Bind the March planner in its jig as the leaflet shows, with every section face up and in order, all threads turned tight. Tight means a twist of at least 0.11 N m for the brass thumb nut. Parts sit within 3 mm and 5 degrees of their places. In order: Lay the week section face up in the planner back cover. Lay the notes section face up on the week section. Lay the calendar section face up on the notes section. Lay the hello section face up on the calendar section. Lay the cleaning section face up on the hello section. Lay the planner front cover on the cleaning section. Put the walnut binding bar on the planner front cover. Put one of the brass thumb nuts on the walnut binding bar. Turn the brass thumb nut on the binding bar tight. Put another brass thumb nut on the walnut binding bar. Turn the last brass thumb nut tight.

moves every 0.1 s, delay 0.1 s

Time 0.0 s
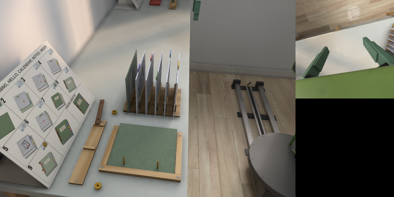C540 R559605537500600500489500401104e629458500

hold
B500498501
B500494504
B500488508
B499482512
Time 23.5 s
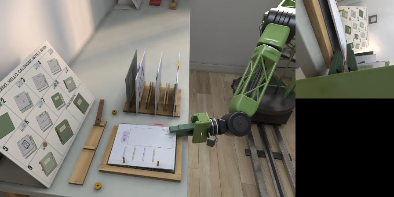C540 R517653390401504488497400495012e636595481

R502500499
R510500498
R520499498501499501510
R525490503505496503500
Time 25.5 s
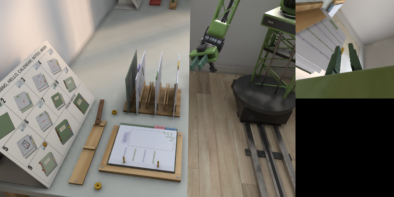C540 R547625450455501411583463458022e615520533

R488497539518481514500
R480496528517482514500
R473497519515483513500
R474496510512487510500
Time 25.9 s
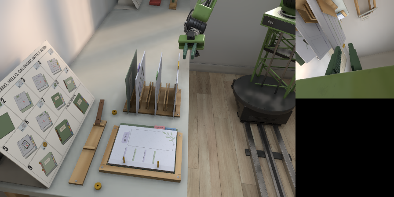C540 R541623464478517404596490476022e607513552

R478497505509492506500
R488498500505496503500
R495500500
hold
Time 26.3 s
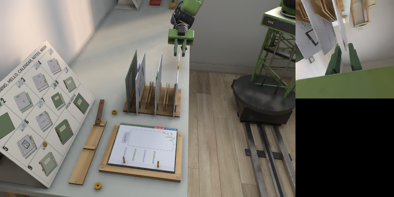C540 R534622466487526404599500486022e604513558

hold
R498502490
R497505480
R497507476
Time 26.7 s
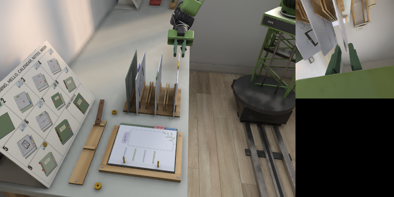C540 R533623464486526404599500486022e604514558

R497506480500500500478
R499503488
hold
hold
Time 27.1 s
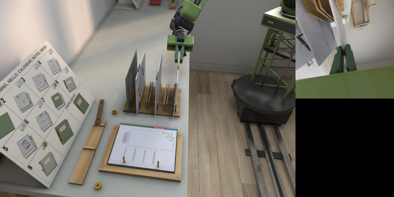C540 R533625456487526404599500486004e604518552

hold
hold
R499490495
R498478490
